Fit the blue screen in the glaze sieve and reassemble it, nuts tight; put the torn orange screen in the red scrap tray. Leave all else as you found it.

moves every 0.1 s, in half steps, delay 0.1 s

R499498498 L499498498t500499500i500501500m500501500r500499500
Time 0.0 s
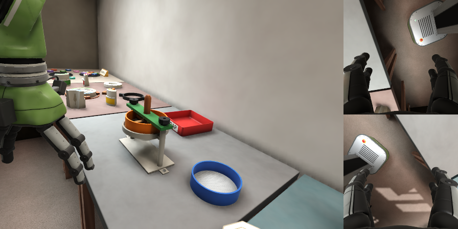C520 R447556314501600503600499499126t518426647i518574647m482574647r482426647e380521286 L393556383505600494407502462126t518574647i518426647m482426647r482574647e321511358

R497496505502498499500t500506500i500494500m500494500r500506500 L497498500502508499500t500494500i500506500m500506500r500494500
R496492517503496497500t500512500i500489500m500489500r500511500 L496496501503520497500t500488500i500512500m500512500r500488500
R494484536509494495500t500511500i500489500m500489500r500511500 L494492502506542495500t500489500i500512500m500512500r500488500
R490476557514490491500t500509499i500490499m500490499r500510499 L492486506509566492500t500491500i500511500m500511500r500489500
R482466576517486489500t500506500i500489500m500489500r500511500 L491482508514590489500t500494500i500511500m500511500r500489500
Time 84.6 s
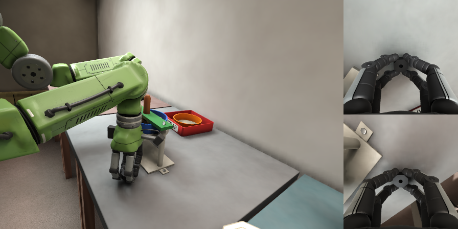C520 R477585350500600500485500401006t519489646i518511646m482511646r482489646e431531289 L460584432500600500520500598007t519511645i518488645m482491645r482510645e396530389

R500430500500468500500 L502448490500446500500m500512494
R500408500500452500500t499509496i501486494m501488495r501514494 L503438487500420500500t499490495i501517492
R501390502500438500500t499510495i501484493m501486494r501515493 L504430483500398500500
R504386505500428500500t499512495i501482492m501484493r501517492 L506428482497386500500
R514394511500422500500i501482492m501484493r501517492 L506428482497380500500
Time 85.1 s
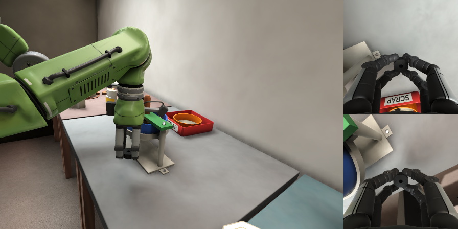C520 R478565351500600500518500402006t519489646i518511646m482510646r482489646e433524291 L461571429500600501465499594007t519511645i518488645m482491644r482510645e397527389

R527412524500422500500i501482492m501485493r501516492 L506428482500378500500
R549436540500422500500i501483492m501485493r501516492 L508428481500378500500
R564458553500422500500 L508430481498378501500i501517492m501511495r501486493
R571480558500430500500 L510440474498380501500
R566492555502442499500 L513450466500380500500
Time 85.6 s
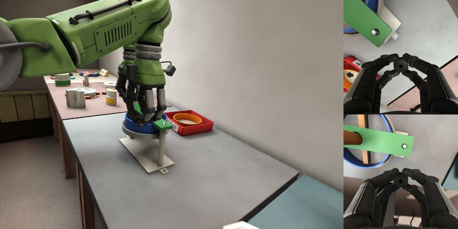C520 R487545358499600500577501436005t519490646i518511646m482510645r482490645e441506302 L463552425500600500401500511007t519511645i518488645m482491644r482510645e400517390

R550496542503458497500 L517466455499380498500i501516492m501511495r501486493
R530496524503474497500e517500517 L518480444499380498500i501516492m501511495r501486494e496468485
R514498511502486499500 L520492439499390498500e501486489
R503498503 L520496445500404500500i501516492m501511495r501486494e508502491
L514500460500430500500t498489495i501517492m501511495r501486493e509510495
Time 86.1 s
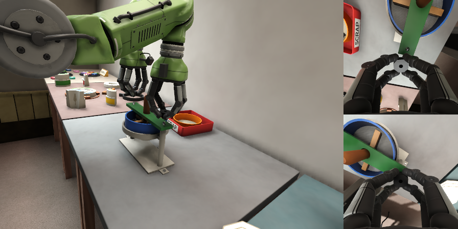C520 R499544368499600500594501465005t519490646i518511646m482510645r482490645e450503312 L467544413500600500441500419007t519511645i518488645m482491644r482510645e400508387

L508498475499456498500i501517492m501511495r501486493e505502496
L502500490499480498500i501517492m501511495r501486493
Li501516493m501511496r501486494
L499498498i501516493m501511495r501486494
Ri501482491m501485493r501515493 Li501516493m501511495r501486494
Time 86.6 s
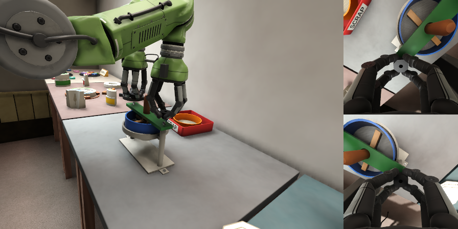C520 R499544368499600500594501466005t519489646i518511646m482510645r482490645e450503312 L470544407500600500474500403007t519511645i518488645m482491645r482510645e401509386

Li501517492m502512495r501486494
Li501517492m502512495r502486494
R499500498 L497500500i502517492m502512495r502486494
R499502498 L497502500i502517492m502512495r502486494
R497506497 L496506498i502517492m502512495r502486494
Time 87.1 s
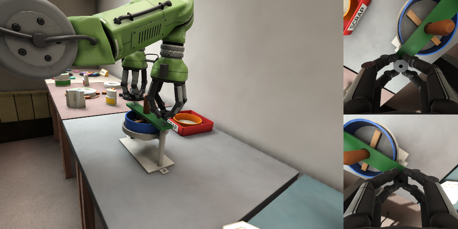C520 R499545368499600500594501466005t519489646i518511646m482510645r482490645e450503312 L470545407500600500474500403007t519511645i518488645m482491645r482510645e401509386

R497512497 L496510498i502517492m502512495r502486494
R497514497t499512494i501482491m501485493r501515493 L496514498i502517492m502512495r502486494
R499514498i501482491m501485493r501515493 L497514500i502517492m502512495r502486494
R499510498i501482491m501485493r501515493 L497510500i502517492m502512495r502486493
R499506498i501482491m501485493r501515493 L499506498i502517492m502512495r502486493
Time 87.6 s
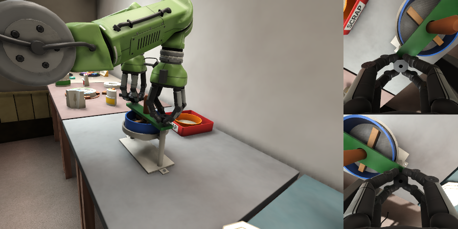C520 R499548367499600500594501466005t519489646i518511645m482510645r482489645e450506312 L469548407500600500474500404007t519511645i518488645m482491645r482510645e400512385

Ri501483492m501485494r501516493 Li502517492m502512495r502486493
Ri501483492m501485494r501517493 L499500498i502517492m502512495r502487494
Ri501483492m501485494r501517493 L499500498i502517492m502512495r502487494
Ri501483492m501485493r501517492 Li502517492m502512495r502487494
Ri501483492m501485493r501517492 Li502517492m502512495r502487494
Ri501483492m501485493r501517492 Li502517492m502512495r502487494
Ri501483492m501485493r501517492 Li502517492m502512495r502487494
Ri501483492m501485493r501517492 Li502517492m502512495r502487494
Ri501483492m502485493r501517492 L500500497i502517492m502512495r502487494
Ri501483492m502485493r502517492 Li502517492m502512495r502487494
Ri502483492m502485493r502517492 Li502518492m502512495r502487494
Ri502483492m502485493r502516492 Li502517492m502512495r502487494
R499502498502504499500i502482492m502485493r502517492 L499500498500502500500i502519491m502513494r502486493
R499502498502524499500t499513494i502482491m502484492r502518492 L499500498500522500500i502519490m502513494r502486493
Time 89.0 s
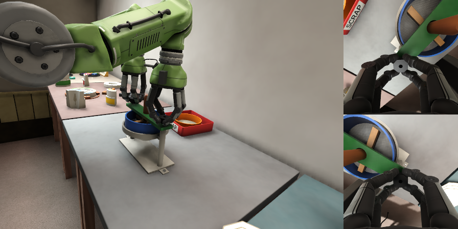C520 R499548367499600500594501466005t519489646i518510645m482510646r482489645e450506312 L469548407500600500474500403007t519511645i518488645m482491645r482509645e400512386

R499502498500548500500i502482491m502484492r502518492 L500502497500546500500i502519490m502513494r502486493
R499500498500578500500i502482491m502484493r502518492 L500500497500574500500t498488494i502519491m502513494r502486493
R500502500499600498500i502481491m502483493r502517492e503512503 L499500496500594500500i502518491m502513494r502486493
R500502500499612498500i502481491m502483493r502517492 L499500496500606500500i502518492m502513495r502486494
R500500497500614500500i502482491m502483492r502517492 L499500496500608500500i502519492m502513495r502486494
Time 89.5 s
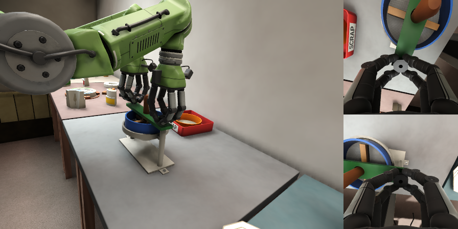C520 R499548367500600500565500424005t518490646i518510645m482511646r482489645e450508312 L469548407500600500432500427007t519510645i518488645m482491645r482509645e400510385

R500502497500616500500i502481491m502483492r502517492 L499500496500608500500t499489495i502519491m502513494r502486494
R500502497500616500500i502482491m502483492r502517492 L499502496500608500500i502520491m502514494r502486494
R500500497500614500500i502481491m502483492r502517492 L499502496500608500500i502520491m502514494r502486494e497494500
R502502499500612500500i502482491m502483492r502517492 L497500497500608500500i502520490m502513494r502486493
R500502497499614498500i502481491m502483492r502517492 L497500497500608500500i502520490m502513494r502486493e500502500
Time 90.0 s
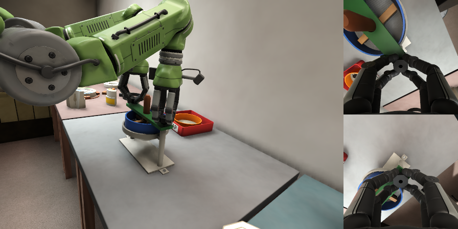C520 R499548367499600500459500409005t518490646i518511645m482511646r482489645e452514313 L469548407500600500403500524006t519510645i518488645m482491645r482509645e398506385

R500500497499612498500i502481491m502483492r502517492 L497502497500608500500i502519491m502513494r502486493e501506502
R500502497500614500500i502481491m502483492r502517492 L496500495500608500500i502519491m502513494r502486493e501504502
R500502497500614500500i502481491m502483492r502517493 L496500495500608500500i502519491m502513494r502486493
R499500498498614501500i502481491m502482492r502517493 L497502497500608500500i502520490m502513494r502486493e500500500
R499500498498614501500i502481491m502482492r502516493 L496502498501608502500i502520490m503513494r502485493e503504500
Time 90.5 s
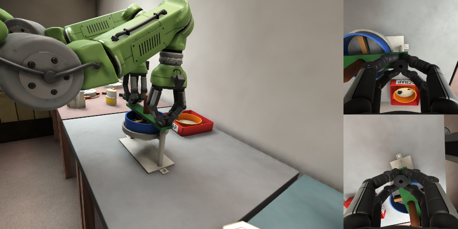C520 R499548367500600500403500476005t518490646i518511645m482511646r482490645e451514313 L470548407501600500456500590006t519510645i518488645m482491645r482510645e398506385

R499502498500614500500i502481491m502482492r502517492e501498502 L496500498501608502500i502520491m503512495r503485494e503506500
R499502498499614498500i502481491m502482492r502517492 L496500498500608500500i502520491m503512495r503486494
R499502498499614498500i502481491m502482492r502516493 L496500498500608500500i502519491m503512495r503485494
R499502498500612500500i502481491m502482492r502516493e496474493 L496502498500608500500i503519491m503512495r503485493e503502500
R499502498500612500500i502481491m502482492r502516493 L497502500500608500500i503519491m503512495r503485493e503512500
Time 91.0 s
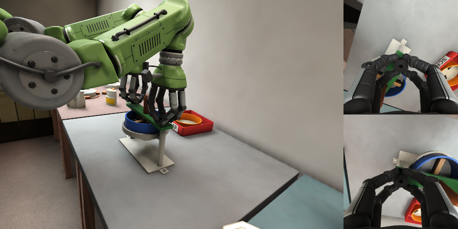C520 R499548367500600500429500571005t518490646i518511645m482511646r482490645e451514313 L470548406500600500549500587006t519511645i518488645m482491645r482510645e398505385

R500502500500614500500i502481491m502482492r502516493e499498498 L497502500500608500500i503519491m503512495r503485493e500508500
R499500498500614500500i502481491m502483492r502517493 L497500500500608500500i503519491m503512494r503485493e500502500
R500502500500612500500i502481491m502483492r502517492 L497500500500608500500i503519491m503511495r503485493
R500500500500612500500i502481491m502483492r502517492 L497500500502608499500i503519491m503511495r503485493
R499498498500614500500i502481491m502483492r502517492 L497500500502608499500t498488494i503519491m503511495r503485493
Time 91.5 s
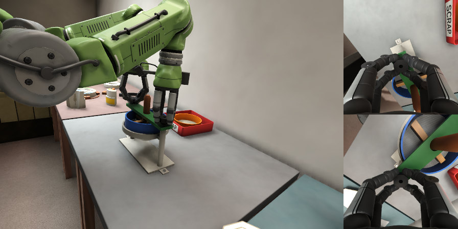C520 R499549367500600500523500597005t519490646i518511645m482510645r482490645e451513313 L469548406500600499600500509006t519511645i518488645m482492645r482510645e398506385

R500496497500614500500i502481491m502483492r502517492e496472493 L497500500500606500500i503519491m503511495r503485493e504510502
R500496497500614500500i502481491m502483492r502517492e494466492 L499498498500606500500i503519491m503511495r503485493e507522502
R500494500500614500500i502481491m502483492r502517492 L499496498502606499500i503519491m503511495r503485493e504510502
R499492498500606500500i502481490m502483492r502517492 L499496498502608499500i503519491m503512495r503485493e500496500
R499492498502568499500i502481491m502483492r502517492 L499494498500608500500i503519491m503512495r503485493e501492502
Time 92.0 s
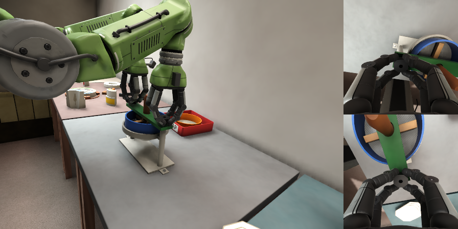C520 R499548367499600500595501531005t519489646i518510645m482510645r482489645e451510313 L469548407500600500564500423006t519511645i518488645m482492645r482510645e398506385

R500492500502526499500i502481491m502483492r502517492 L499492498500600500500i503519490m503512494r503485493
Ri502481491m502483492r502517492 L499494498500566500500i503520490m503512494r503485493
Ri502482491m502483493r502517492 Li503519490m503512494r503485493
Ri502481491m502483493r502517492 Li503519491m503512494r503485493
Ri502481491m502483492r502517492 Li503519490m503512494r503485493
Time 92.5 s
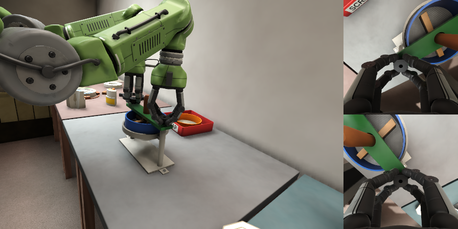C520 R499548367499600500600501501005t518489646i518510646m482510646r482489646e451512313 L469548407499600500502500400007t519510645i518488645m482491645r482510645e398504385

R499496498500500500500i502481491m502483492r502517492 L499498498500500500500i503520490m503512494r503485493
Ri502482491m502483492r502517492 Li503520490m503512494r503485493
Ri502482491m502483492r502517492 Li503520490m503512494r503485493
Ri502481491m502483492r502517492 Li503519490m503512494r503485493
Ri502481491m502483492r502517492 Li503520490m503512494r503485493
Ri502481491m502483492r502517492 L499498498i503520490m503512494r503485493
Ri502481491m502483492r502517492 Li503519490m503512494r503485493
Ri502481491m502483492r502517492 Li503519491m503512495r503485493
Ri502482491m502484492r502517492 Lt498489495i503518491m503511495r503486494
R499498498t500506498i501491497m501492497r501508497 Lt499495498i502509496m502505498r502493497
R499496498502496499500t500499500i500500501m500500501r500500501 L499494498502498499500t500501500i500500501m500501500r500500501
Ri500501500m500501500r500499500 L500494497502494499500i500499500m500499500r500501500
R500496500500494500500t500499499i500501499m500502499r500499499 Lt500501500i500499500m500499500r500501500
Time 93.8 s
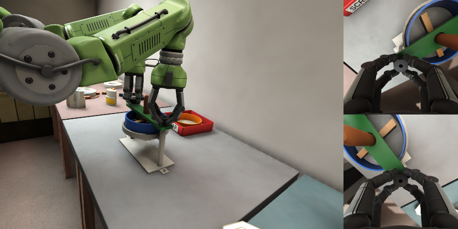C520 R499548367500600500600500503008t519487647i518512647m482512647r482487647e451512313 L469548407499600500504500400010t519512646i518486646m482490646r482511646e398504385

R500498500500484500500t500498499i500502499m500502499r500499499 L500496497499484498500t500502499i500499499m500498499r500502499
R500498500500468500500t500497499i500503499m500503499r500498499 L500496497500468500500t500503499i500498499m500498499r500503499
R499500498500442500500t500490500i500509500m500510500r500492499 L499498498500442500500t499510501i500490500m500488500r500512500
R499500498500414500500t500486501i500514501m500514501r500485500e496482495 L499500498500414500500t499513501i500485501m500483500r500516501
R499500498500398500500r500485500 L499500498500398500500t499511501i500489501m500484500r500512501
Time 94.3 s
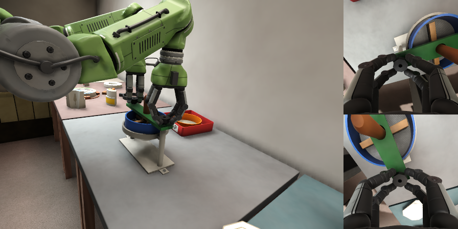C520 R499548368500600500594500534021t519480646i518518646m482518646r482481646e451511313 L469548406500600500535500406023t519519646i518480645m482482646r482518645e399505385

R497498500502394499500t500494500r500492500 L499500498500394500500m500493501
R497500500500392500500r500499500e497494497 L499500498500392500500t500502501e504512502
R497500500500392500500e501500502 L499498498500392500500e503502500
R500498500500392500500m500501500e501504502 L497500497500392500500e500498500
R504498499500392500500 L499500493500390500500m500501500
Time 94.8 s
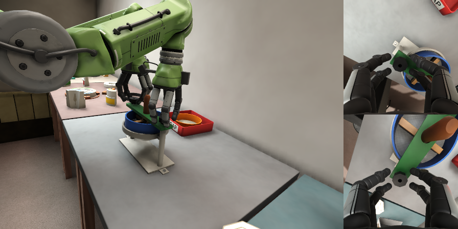C520 R499548368500600500516500599039t519472646i518527647m482527647r482472646e450508312 L470548406500600500599500485039t518528647i518472646m482471647r482527646e399509385

R507498502500392500500e503494503 L501500492500390500500e503500500
R505498503500392500500e504498505 L505498493500392500500e504494499
R502498509500392500500e504502505 L508498494500392500500e506492501
R500500510500390500500e504490507 L510498497500392500500
R496500511500390500500e502488506 L511498501500392500500
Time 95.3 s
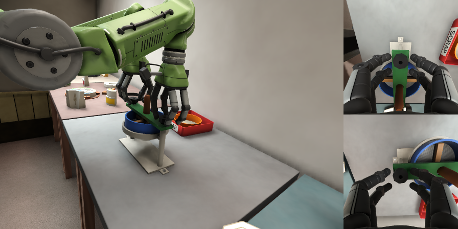C520 R500548369500600500434500575039t519472646i518527647m482528647r482472646e452507313 L471548405500600500575500567039t518527647i518472646m482472647r482527646e400509385

R492498512500392500500e502496506 L509500505500392500500
R488498510500392500500 L509500508500392500500
R486498509500392500500 L507498512500392500500
R483498504500392500500e494504499 L503496516500392500500e501476504
R482498497502392499500e493516495 L494498515500392500500
